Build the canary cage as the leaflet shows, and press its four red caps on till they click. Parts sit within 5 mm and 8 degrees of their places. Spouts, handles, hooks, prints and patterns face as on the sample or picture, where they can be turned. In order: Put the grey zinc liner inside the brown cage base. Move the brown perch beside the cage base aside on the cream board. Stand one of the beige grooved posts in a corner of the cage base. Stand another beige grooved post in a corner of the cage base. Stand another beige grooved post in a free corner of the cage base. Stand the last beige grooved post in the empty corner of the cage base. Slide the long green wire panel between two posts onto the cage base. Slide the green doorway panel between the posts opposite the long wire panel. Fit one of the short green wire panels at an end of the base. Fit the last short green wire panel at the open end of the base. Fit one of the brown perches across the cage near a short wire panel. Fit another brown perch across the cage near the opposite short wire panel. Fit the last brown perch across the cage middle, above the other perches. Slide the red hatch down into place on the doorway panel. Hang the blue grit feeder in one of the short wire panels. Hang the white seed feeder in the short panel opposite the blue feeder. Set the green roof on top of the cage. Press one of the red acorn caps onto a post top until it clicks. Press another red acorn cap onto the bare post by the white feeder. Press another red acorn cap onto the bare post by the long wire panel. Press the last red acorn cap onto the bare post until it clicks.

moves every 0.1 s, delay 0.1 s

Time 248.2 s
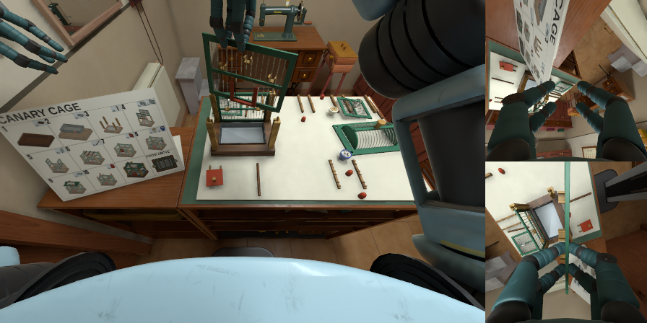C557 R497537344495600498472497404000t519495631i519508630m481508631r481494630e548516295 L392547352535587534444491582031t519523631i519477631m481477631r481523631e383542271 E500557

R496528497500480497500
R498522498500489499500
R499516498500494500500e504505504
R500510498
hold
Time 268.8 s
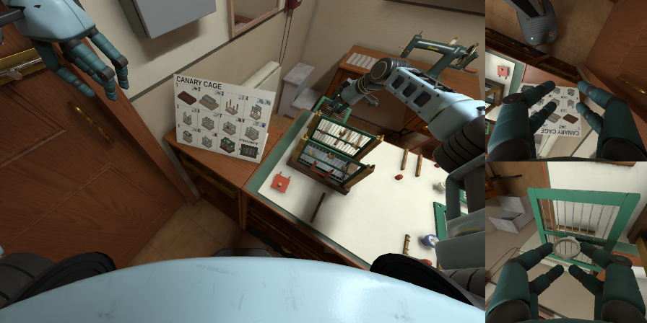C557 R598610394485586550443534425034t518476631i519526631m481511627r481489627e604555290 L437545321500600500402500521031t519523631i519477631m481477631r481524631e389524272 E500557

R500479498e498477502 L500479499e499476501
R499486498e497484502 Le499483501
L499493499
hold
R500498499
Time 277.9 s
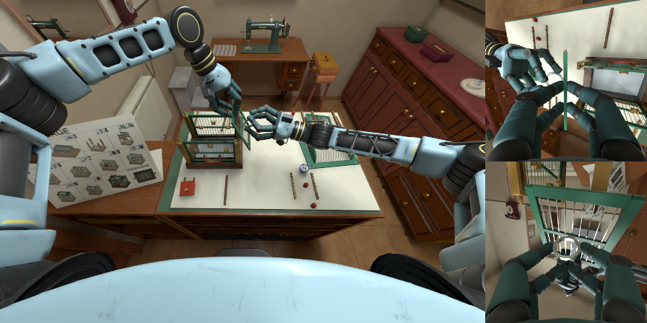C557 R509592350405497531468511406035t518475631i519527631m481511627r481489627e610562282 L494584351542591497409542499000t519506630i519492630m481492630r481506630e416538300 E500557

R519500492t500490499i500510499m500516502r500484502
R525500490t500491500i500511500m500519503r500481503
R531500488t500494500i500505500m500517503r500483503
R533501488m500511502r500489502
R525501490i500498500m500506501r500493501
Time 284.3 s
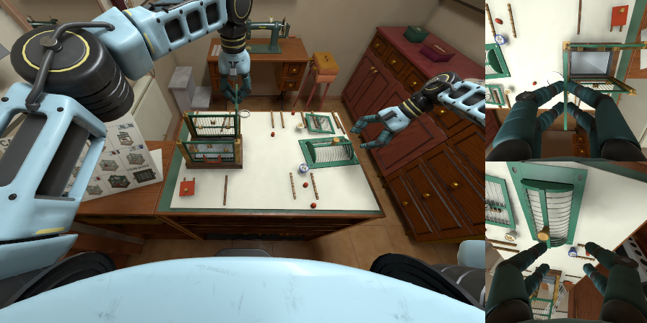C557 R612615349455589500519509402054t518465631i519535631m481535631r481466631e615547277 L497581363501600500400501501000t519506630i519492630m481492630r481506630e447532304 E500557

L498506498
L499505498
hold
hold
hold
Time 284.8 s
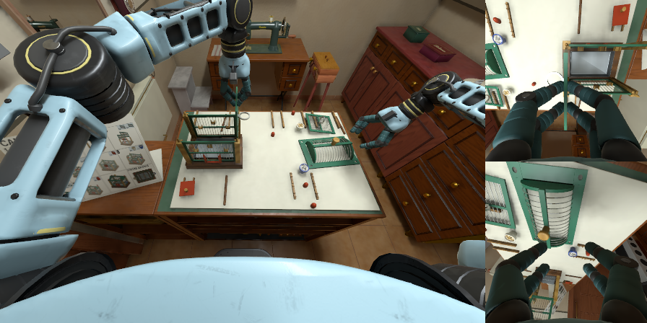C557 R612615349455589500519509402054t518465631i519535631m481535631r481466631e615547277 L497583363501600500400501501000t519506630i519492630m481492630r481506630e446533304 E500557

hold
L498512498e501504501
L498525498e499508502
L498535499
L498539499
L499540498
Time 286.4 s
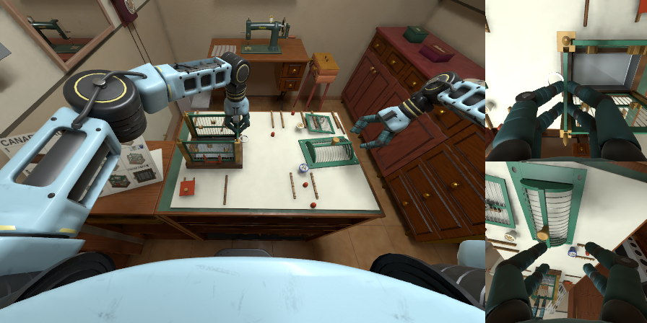C557 R612615349455589500519510402054t518465631i519535631m481535631r481466631e615548278 L497614363501600501400501501000t519506630i519492630m481492630r481506630e445546307 E500557

hold
L498504500
R498499500 L498502500t500479488i500535473m500534476r500467476
L498501500t500492497i500514493m500513494r500487494
L498499500t500501500i500499500m500499500r500501500
L498494500t500503500i500497500m500497500r500503500
L498487499t500505500i500496500m500495500r500505500
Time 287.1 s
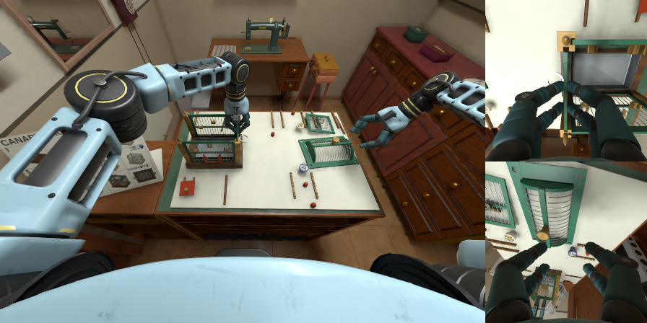C557 R612615350455589500519509402054t518465631i519535631m481535631r481466631e615548278 L497614363501600500400501501000t519507631i519491630m481491631r481507631e446546307 E500557

L498475499t500510500i500491500m500490500r500510500
L498465498t500510500i500491500r500510500
L498470497t500506500i500494500m500495500r500507500
L499481497i500498500
L499492498
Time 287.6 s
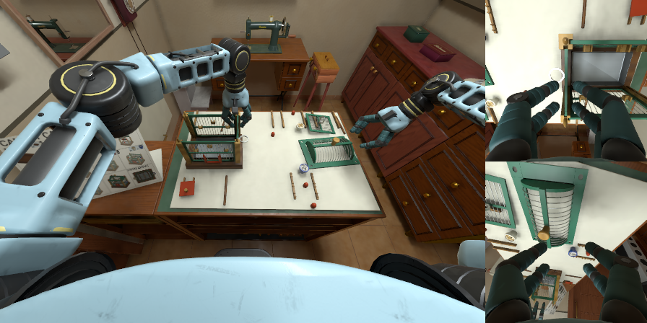C557 R612615349455589500519509402054t518465631i519535631m481535631r481466631e615547277 L497605363501600500400501501020t519518630i519481631m481481631r481518631e444542306 E500557

hold
hold
hold
L487489496500501500500
L472479495500502500500e477485498
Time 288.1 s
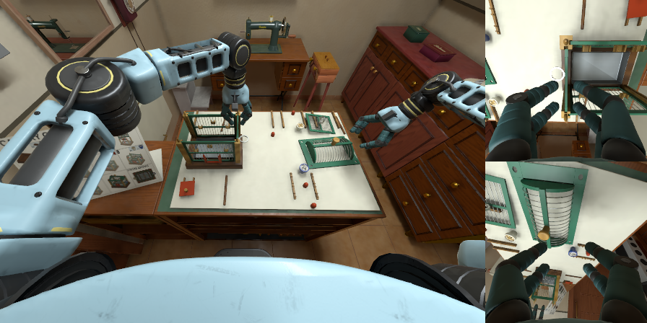C557 R612615349455589500519509402054t518465631i519535631m481535631r481466631e615547277 L497603363501600500400501501021t519518630i519481631m481482631r481519631e445542305 E500557

L452471493500503500500e457480494
L435469491500504500500e445479490
L424469490500504500500e438481484
L418470489500504500500
L415472488499504500500
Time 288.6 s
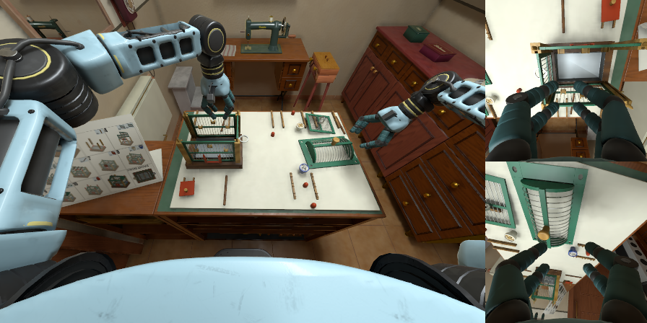C557 R612615349455589500519509402054t518465631i519535631m481535631r481466631e615547277 L479594361501600501400501505021t519518630i519481631m481482631r481519631e427534303 E500557

L414474488499504501500
L414475488499505501500e450494471
L414476488499505501500e456495470
L413476488499504501500e460497469
L413477488499504501500e465500471
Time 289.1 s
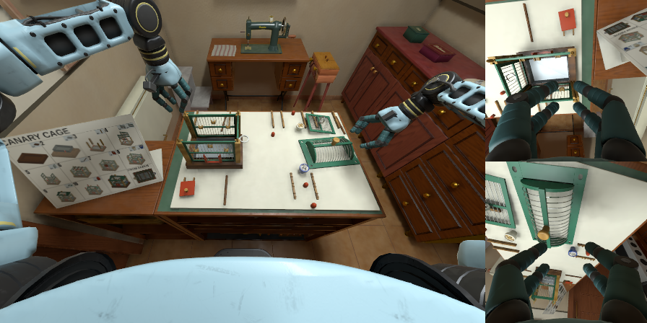C557 R612615349455589500519509402054t518465631i519535631m481535631r481466631e615547277 L447583357501600501401501511021t519518630i519481631m481482631r481519631e405531292 E500557

L412478488499504501500e470501473
L413479488499504501500e475502475
L415480489500504501500e480501479
L420481489500504501500
L431484490500504501500
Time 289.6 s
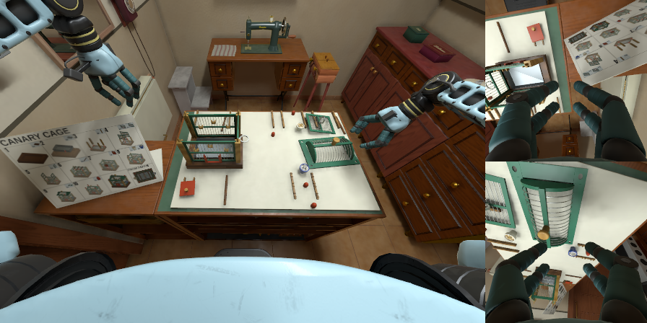C557 R612615349455589500519509402054t518465631i519535631m481535631r481466631e616548278 L413575354501600500401501516021t519518630i519481631m481482631r481519631e392531280 E500557

L444487492
L464492494
L480495496500501501500
hold
hold
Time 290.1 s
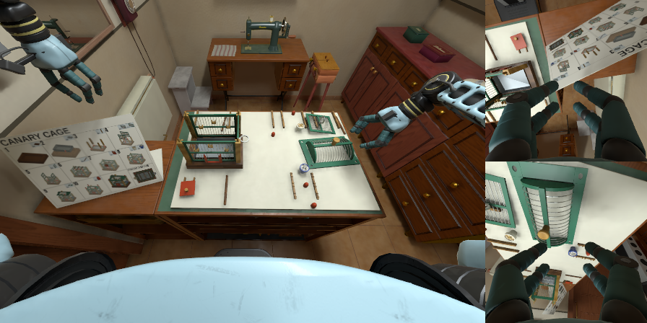C557 R612615349455589500519509402054t518465631i519535631m481535631r481466631e616548278 L393570351501600500402501520021t519518630i519481631m481482631r481519631e389532276 E500557

hold
hold
L500500499
hold
L501500500
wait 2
L501500499
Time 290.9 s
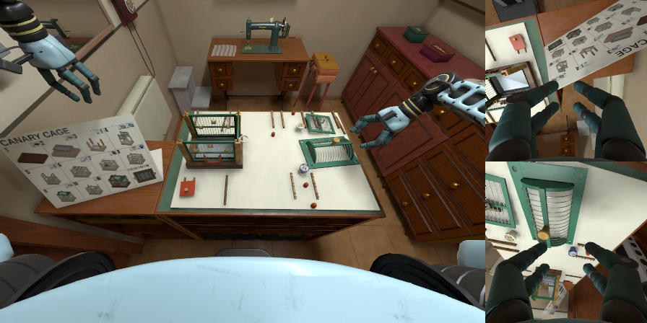C557 R612615349455589500519509402054t518465631i519535631m481535631r481466631e616547278 L392570352500600500402500520021t519518630i519481631m481482631r481519631e389532276 E500557

hold
hold
E493500
E471500
E439500
E405500
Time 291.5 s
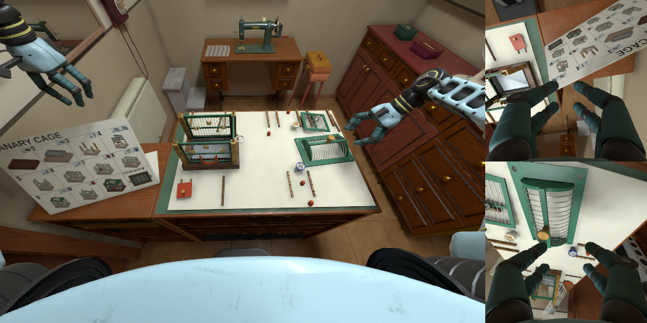C557 R605615356455589497525509404054t518465631i519535631m481535631r481466631e613547285 L385570345500600500401500514021t519518630i519481631m481482631r481519631e386532269 E497557

E379500
E365500
E365500
E379500
E405500
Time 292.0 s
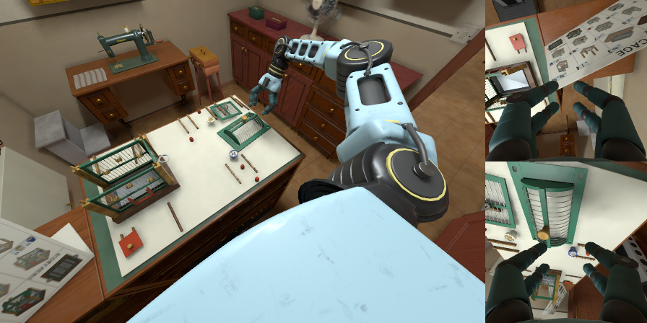C557 R509615393466589470578509438054t518465631i519535631m481535631r481466631e559547341 L341570251500600500413500451021t519518630i519481631m481482631r481519631e388532192 E459557

E441500
hold
hold
hold
hold
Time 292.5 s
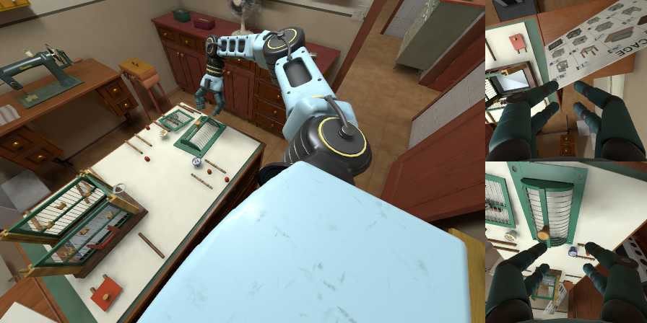C557 R466615390475589462592509461054t518465631i519535631m481535631r481466631e528548353 L342570208500600500429500430021t519518630i519481631m481482631r481519631e403532163 E444557

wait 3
B499498506
B497494518
B495489532
B493485545
B491481556
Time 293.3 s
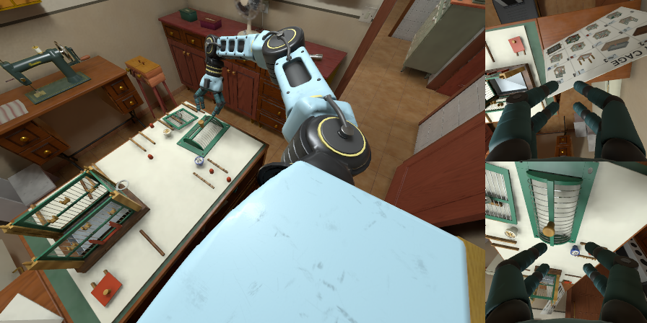C557 R466615390475589462592509461054t518465631i519535631m481535631r481466631e529547353 L343570208500600500429500430021t519518630i519481631m481482631r481519631e404532163 E444557

B490478564
B489476570
B489475574
B489474575
B489475572
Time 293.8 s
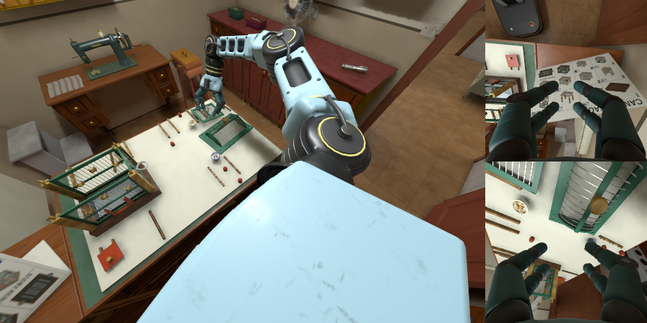C557 R466615390475589462592509461054t518465631i519535631m481535631r481466631e528548353 L342570208500600500429500430021t519518630i519481631m481482631r481519631e403532163 E444557

B490477567
B491480560
B492483551
B494487539
B496491526
